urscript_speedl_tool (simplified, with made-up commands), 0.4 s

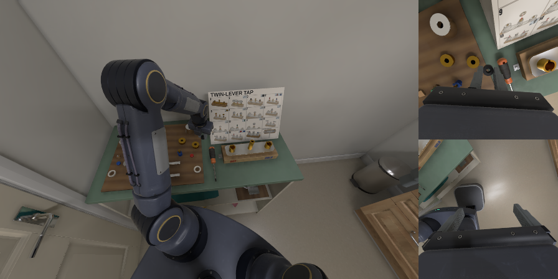R 470 297 99, 0 100 0, 90 0 -43, 110. L -34 602 499, 6 99 16, 93 0 -36, 22. Base. Head 25 52. Camera 1584, 0 78 62, 100 0 0

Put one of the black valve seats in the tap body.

right: speedl(in_tool([0.000, 0.001, 0.000, 0.00, 0.00, 0.00]), a=5)
right: rq_move(0)
left: speedl(in_tool([0.030, 0.243, -0.025, -0.06, 0.00, 0.39]), a=5)
left: rq_move(254)
set_base([0.000, 0.000, 0.000])
set_head([0.00, 0.00])
